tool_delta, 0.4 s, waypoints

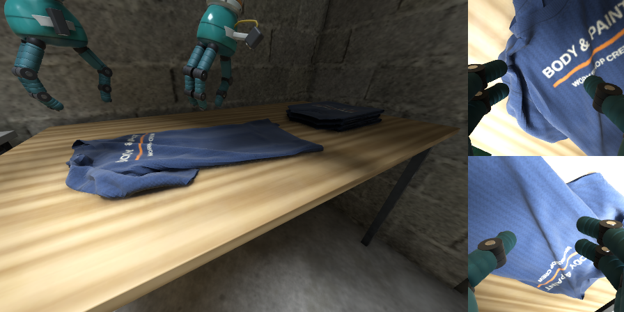R -52 50 349, -23 97 -3, -46 -13 -88, 54, tips 0 -36 146, 12 35 146, -12 35 147. L -310 45 335, -5 100 4, 47 -1 88, 69, tips 0 44 145, 12 -43 147, -12 -42 146. Base. Head 8 28. Camera 198, 0 47 88, 100 0 0

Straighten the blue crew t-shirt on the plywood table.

R609384474504515451501t500499500i500500500m500500500 L387494500503496452501t500500500i500499500m500500500 B500500500 E501500
